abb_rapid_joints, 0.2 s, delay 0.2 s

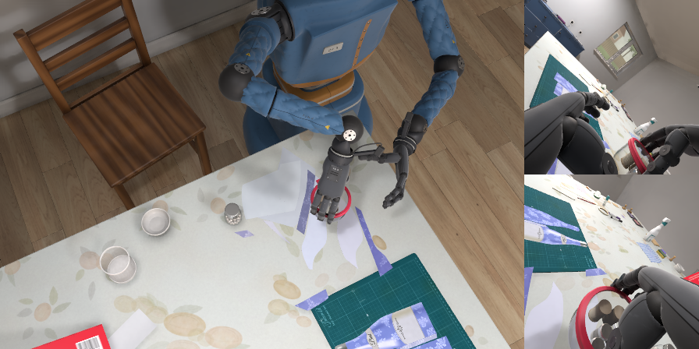R joints -40 140 54 100 77 -84 104, 633 -312 172, 1 -2 -100, 65 -76 2, 96, tips 17 -14 121, 29 107 123, 6 107 124, -17 100 121. L joints 65 6 -60 85 -154 17 -70, 630 -184 170, -4 -100 0, -100 4 0, 96, tips 17 25 116, 30 -117 116, 6 -119 117, -19 -119 114. Torso joints 191. Camera 1107 -732 1640, -39 17 -91, 45 90 -2
T_ROB_R: MoveAbsJ [-39.6,139.9,54.3,100.2,77.4,-83.9,104.4], vmax, fine, tool0;
T_ROB_R: g_MoveTo 96.0;
T_ROB_R: Set_thumb [17.2,-13.8,121.3];
T_ROB_R: Set_index [29.2,107.0,123.0];
T_ROB_R: Set_middle [5.6,107.2,123.9];
T_ROB_R: Set_ring [-17.4,100.2,120.5];
T_ROB_L: MoveAbsJ [65.3,6.1,-59.6,84.7,-154.0,17.2,-69.6], vmax, fine, tool0;
T_ROB_L: g_MoveTo 96.0;
T_ROB_L: Set_thumb [16.9,25.3,115.9];
T_ROB_L: Set_index [30.4,-117.5,115.7];
T_ROB_L: Set_middle [5.6,-118.8,117.2];
T_ROB_L: Set_ring [-19.2,-118.6,114.1];
Set_torso [191.1];

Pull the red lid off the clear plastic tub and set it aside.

T_ROB_R: MoveAbsJ [-40.9,142.3,56.8,100.2,78.2,-86.2,107.0], vmax, fine, tool0;
T_ROB_R: g_MoveTo 89.6;
T_ROB_R: Set_thumb [15.0,0.8,123.6];
T_ROB_R: Set_index [29.1,94.6,127.2];
T_ROB_R: Set_middle [5.6,95.2,124.9];
T_ROB_R: Set_ring [-17.3,93.1,121.5];
T_ROB_L: MoveAbsJ [62.9,-6.8,-58.5,70.8,-160.3,13.2,-72.2], vmax, fine, tool0;
T_ROB_L: Set_thumb [16.9,25.8,115.6];
T_ROB_L: Set_index [30.4,-118.1,116.2];
T_ROB_L: Set_middle [5.6,-118.6,117.2];
T_ROB_L: Set_ring [-19.3,-118.6,114.2];
